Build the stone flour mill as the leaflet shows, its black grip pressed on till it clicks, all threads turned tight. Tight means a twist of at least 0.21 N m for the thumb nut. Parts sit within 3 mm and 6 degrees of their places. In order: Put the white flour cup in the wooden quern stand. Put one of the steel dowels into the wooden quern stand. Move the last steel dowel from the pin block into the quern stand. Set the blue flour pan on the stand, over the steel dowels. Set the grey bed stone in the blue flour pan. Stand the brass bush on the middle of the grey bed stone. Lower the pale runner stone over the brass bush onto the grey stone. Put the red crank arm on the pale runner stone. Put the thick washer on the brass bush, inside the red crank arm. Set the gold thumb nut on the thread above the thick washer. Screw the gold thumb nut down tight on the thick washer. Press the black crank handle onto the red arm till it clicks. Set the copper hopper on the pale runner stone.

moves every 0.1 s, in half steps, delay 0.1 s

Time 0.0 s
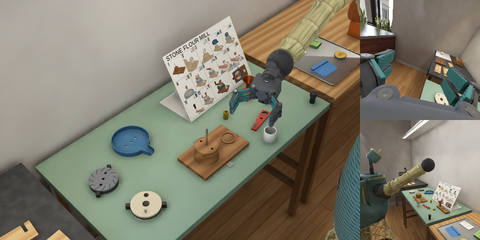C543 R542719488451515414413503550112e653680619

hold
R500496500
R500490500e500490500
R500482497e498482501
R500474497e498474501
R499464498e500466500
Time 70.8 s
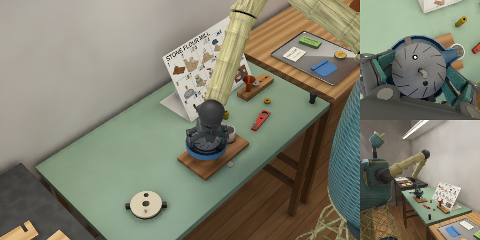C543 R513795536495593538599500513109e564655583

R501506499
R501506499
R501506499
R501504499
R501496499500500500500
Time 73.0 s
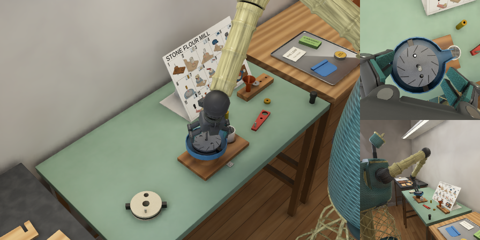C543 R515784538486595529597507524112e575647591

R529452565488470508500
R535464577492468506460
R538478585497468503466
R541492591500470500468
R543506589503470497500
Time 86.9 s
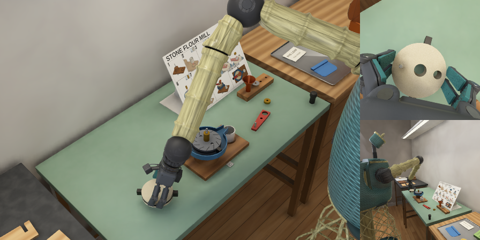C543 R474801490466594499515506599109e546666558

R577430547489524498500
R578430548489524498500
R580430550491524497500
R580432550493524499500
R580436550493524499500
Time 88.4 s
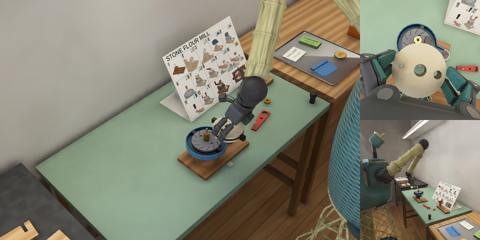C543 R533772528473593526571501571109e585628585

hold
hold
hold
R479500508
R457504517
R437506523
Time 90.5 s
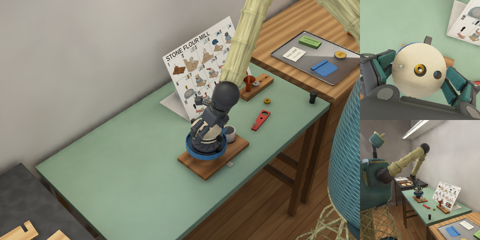C543 R512782536474593526571500571109e576639586

R503506500
R501506499
R501506499
R501508499
R500508500
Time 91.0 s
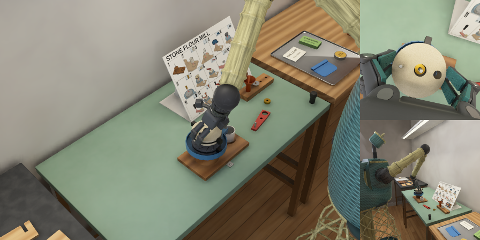C543 R513785536474593526571500571109e575641586

R500506500
R501506499
R503506497
R500506497
R500508497
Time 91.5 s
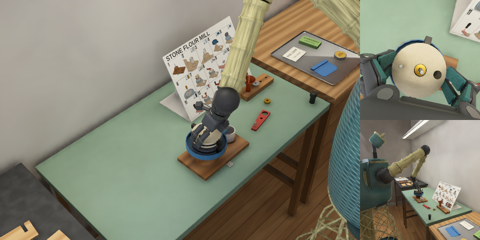C543 R512788536474593526571500571109e573643586

R501508499
R501506499
R500506500
R501506499
R501506499
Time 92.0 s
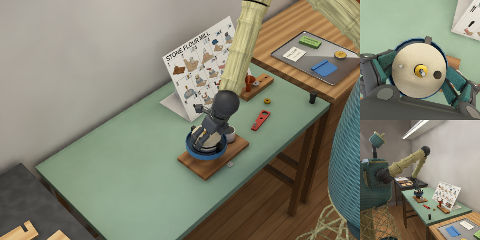C543 R513791536474593526571501571109e572645586

R500496500
hold
hold
R501496499
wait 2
R501500499500500500510
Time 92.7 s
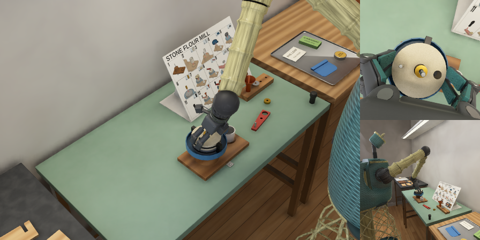C543 R512791536474593526571501571109e572645586

hold
hold
hold
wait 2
R505482494
R511462491500498500500
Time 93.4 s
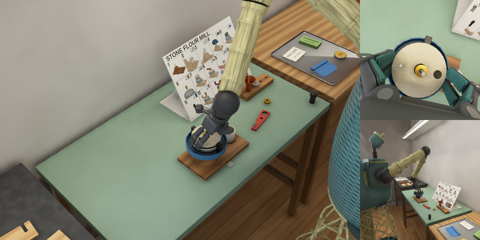C543 R513789536474593526571501571112e573645586

R521448501498484496500
R533444517494468492500
R545444539495458490500
R556450560498450490500
R566468570504446490500
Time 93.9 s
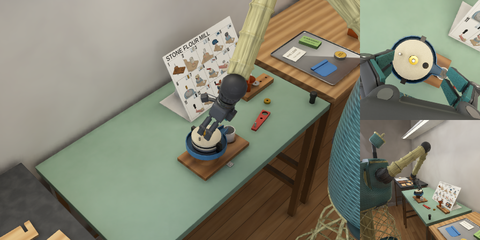C543 R523775543473595515546498589112e593632596

R570490574510446493482
R572514575512448492500
R572528575515448492469
R570538574515446492500
R570542571515446492475
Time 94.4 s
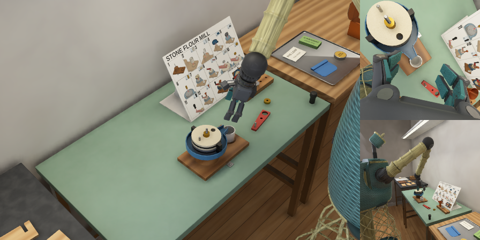C543 R543779564472595512495486599077e614630608

R570544571515446492500
R569546570514448491500e533502514
R569548567508446491500e523494505
R567550566501444490500e510486493
R567550566491444489500e478476471
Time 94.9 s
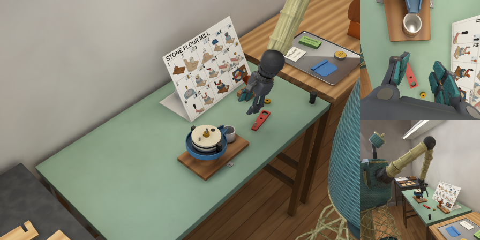C543 R562792583474596506445480581058e624631612

R566550564483446486500e435472450
R556542555477452489500e410482444
R543534545476460494500e409502454
R534522529480470495500e434512474
R519514518487482499500e461514489
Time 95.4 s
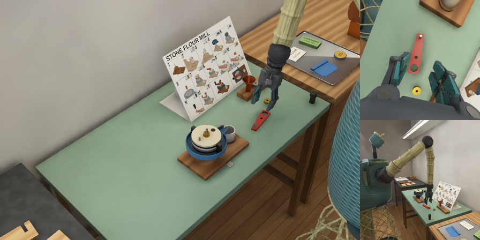C543 R576802596483596479417497555058e607629603

R510508507494492497500e481510496
R504502501499498499500e491502497
R499498499e497498497
Re499500499
hold
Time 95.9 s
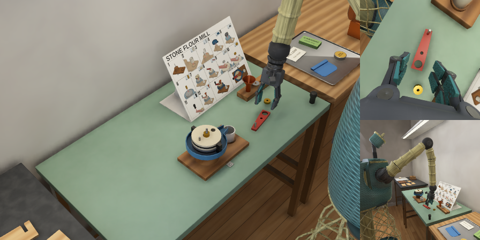C543 R578804598485595474413500550058e604630602

hold
R500516497501502499500
R500530494501506499500
R498538493
R498538493
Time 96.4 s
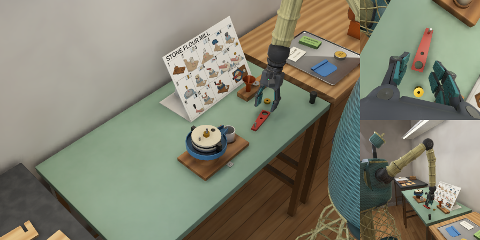C543 R577808597485596475415500552058e604635606

R497530492
R496518493
R497508494
hold
hold
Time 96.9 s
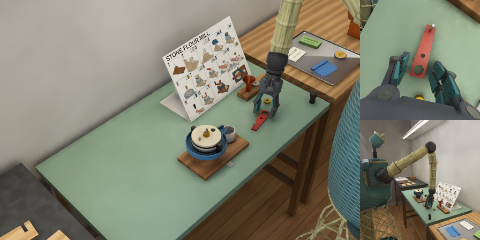C543 R577814596485596475415500552058e604640610

R500500500500500500466
hold
hold
hold
hold
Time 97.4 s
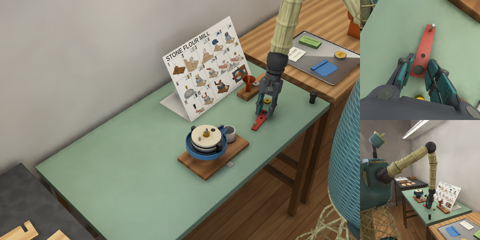C543 R577814596485596475415500552035e604640610

hold
R494480495506502503500
R485458486514506505500
R477432478526508508500
R468412470531508510500
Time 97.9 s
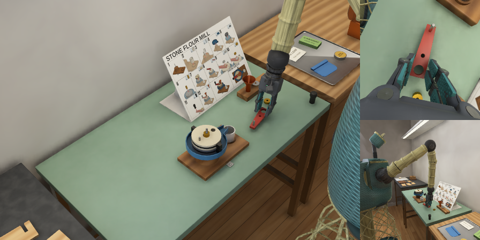C543 R573804593480597490418489555035e614633610

R462404465529510510500
R458406460526510510500
R452410458520508508500
R447412454514508505500
R443420447509508503500
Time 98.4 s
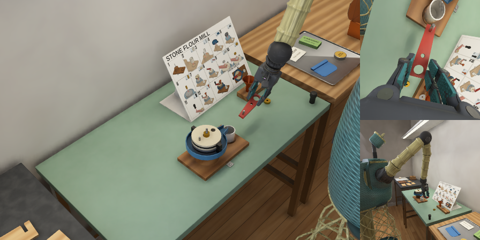C543 R560779582473596511424472558035e622616598

R440426441504506501500
R433438437500506503500
R428450433497506503500e446452382
R425466430494506500500e444470396
R421478426492504500500e463498457
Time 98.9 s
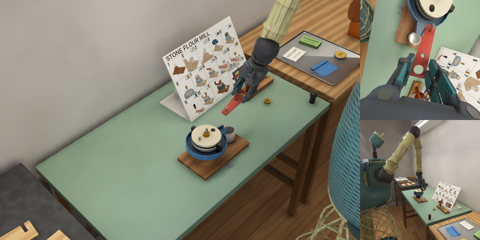C543 R543765565473595512427471563035e606600565

R418490424486504498500e486530542
R421498426479504497500e492554591
R422510428472504495500e482576607
R423520428469502495500
R431526433470502497500
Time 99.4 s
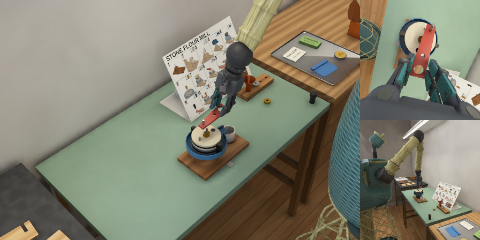C543 R521766544477597495429487569035e599615583

R444528445473502497500
R462524465480502498500
R477516481486500500500
R490508490
hold
